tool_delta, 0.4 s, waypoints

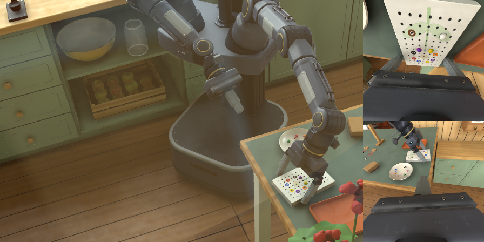R 61 1136 1245, 45 46 -77, -86 0 -51, 0. L 193 1233 1010, -43 87 -22, 47 0 -88, 110. Camera 2032, -7 68 73, 99 10 0

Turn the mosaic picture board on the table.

L499500500500500500482
